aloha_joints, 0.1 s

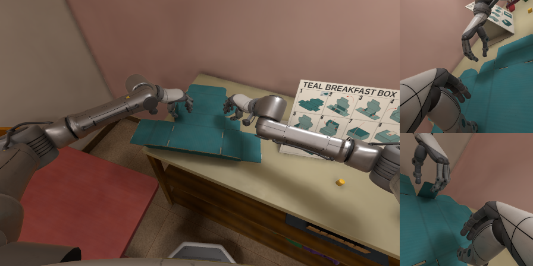R joints 45 45 -67 99 22 -33 50, 695 -88 79, 22 21 -95, 78 55 30, 23, tips 15 31 134, 25 70 135, 6 71 135, -11 71 131. L joints 43 45 -51 98 65 -43 -8, 687 123 85, 13 -14 -98, -52 84 -19, 46, tips 13 -20 134, 25 -81 135, 7 -82 135, -11 -82 131. Torso joints 772. Base. Head 4 52. Camera 131 5 663, 61 4 -79, 7 -100 0
[0.756, 0.778, -0.898, 1.714, 1.126, -0.759, -0.136, 0.44, 0.013, -0.020, 0.134, 0.025, -0.081, 0.135, 0.007, -0.082, 0.135, -0.011, -0.082, 0.131, 0.788, 0.782, -1.169, 1.731, 0.387, -0.578, 0.876, 0.23, 0.015, 0.031, 0.134, 0.025, 0.070, 0.135, 0.006, 0.071, 0.135, -0.011, 0.071, 0.131, 0.772, 0.000, 0.000, 0.000, 0.070, 0.909]

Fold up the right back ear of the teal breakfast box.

[0.850, 0.784, -0.974, 1.656, 1.380, -0.851, -0.475, 0.44, 0.013, -0.020, 0.134, 0.025, -0.081, 0.135, 0.007, -0.082, 0.135, -0.011, -0.083, 0.131, 0.575, 0.719, -0.942, 1.722, 0.124, -0.664, 1.065, 0.17, 0.015, 0.030, 0.134, 0.026, 0.070, 0.135, 0.006, 0.072, 0.135, -0.011, 0.071, 0.131, 0.772, 0.000, 0.000, 0.000, 0.071, 0.909]
